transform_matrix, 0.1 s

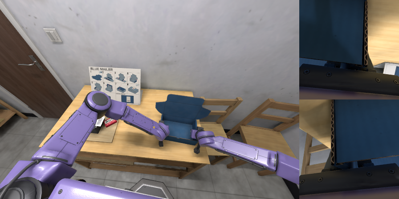R 504 -242 29, 58 -3 -82, 4 100 -1, 30. L 513 -7 30, 60 -1 -80, 4 100 1, 30. Base. Head 9 48. Camera 127 12 734, 66 10 -74, 16 -99 0
right matrix: -0.815 0.041 0.577 0.504 0.029 0.999 -0.030 -0.242 -0.578 -0.008 -0.816 0.029; gripper: 0.030
left matrix: -0.800 0.038 0.598 0.513 0.037 0.999 -0.013 -0.007 -0.598 0.012 -0.801 0.030; gripper: 0.030
base: 0.000 0.000 0.000
head: 0.157 0.839

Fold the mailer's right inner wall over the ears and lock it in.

right matrix: -0.815 0.041 0.578 0.504 0.028 0.999 -0.031 -0.242 -0.579 -0.009 -0.815 0.029
left matrix: -0.806 0.038 0.590 0.512 0.037 0.999 -0.014 -0.007 -0.590 0.011 -0.807 0.031
